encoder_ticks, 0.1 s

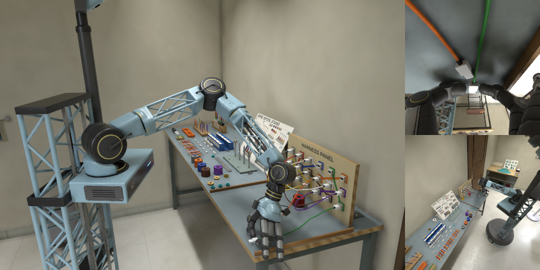R joints -43 73 -57 102 50 63 31, 616 -26 5, -36 -21 -91, 40 -91 5, 24, tips 0 -24 156, 30 124 157, 0 23 160, -30 125 157. Torso joints 566. Base. Camera 555 -997 719, -12 95 -29, 99 11 -4
1560,2878,1397,3211,2612,2759,2402,24,0,-24,156,30,124,157,0,23,160,-30,125,157,566,0,0,2048

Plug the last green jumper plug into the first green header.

1562,2885,1399,3207,2613,2756,2406,21,0,-23,158,30,125,157,0,20,160,-30,125,157,565,0,0,2048
